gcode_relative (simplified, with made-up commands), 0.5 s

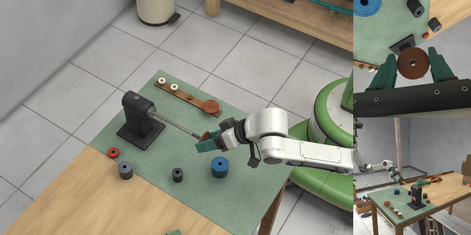R 694 -301 153, 26 -72 -65, 93 0 37, 57. Base. Camera 1308 82 1256, -47 -37 -80, -58 82 -4

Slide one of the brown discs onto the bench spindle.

G91 G1 X-1.7 Y-10.6 Z-4.1 A0.0 B0.0 C0.0 S46.8
